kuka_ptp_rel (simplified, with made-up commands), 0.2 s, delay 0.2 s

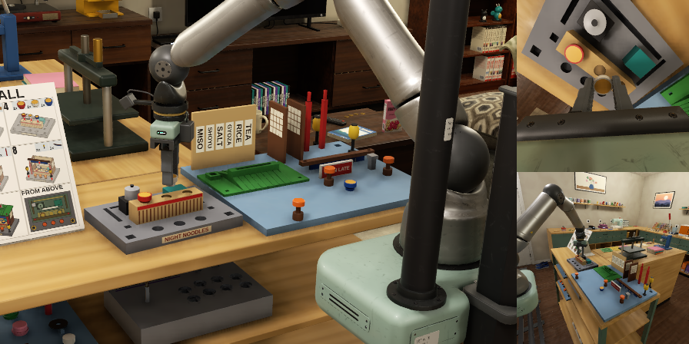R joints -14 38 24 95 -19 51 -3, 512 285 106, 0 0 -100, 75 -66 0, 26. Torso joints 579. Base. Camera -898 950 701, 80 -49 -35, -51 -86 4

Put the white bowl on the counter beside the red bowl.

PTP_REL {A1 -0.03, A2 0.12, A3 -0.01, A4 -0.13, A5 -0.03, A6 0.01, A7 0.01}
GRIP(0.0)
